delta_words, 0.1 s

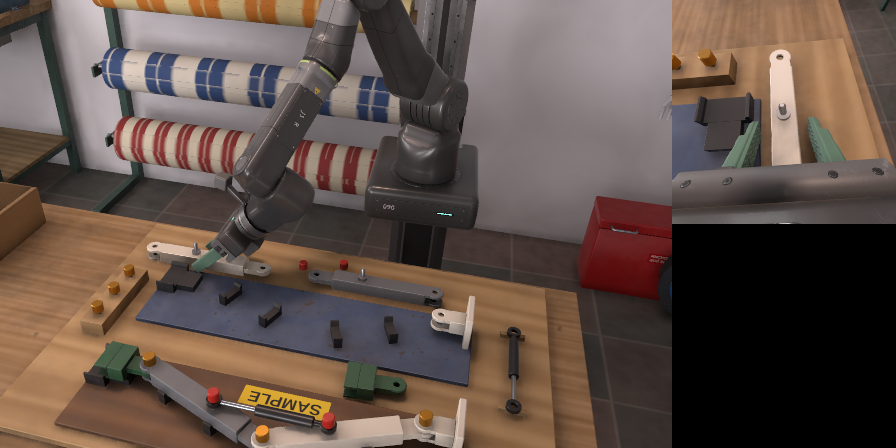R -221 682 919, -69 70 16, 23 1 97, 54. Base. Camera 717, 2 55 84, 100 -3 0

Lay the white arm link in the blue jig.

R down 1 tipaway 0 close 40 B500500500
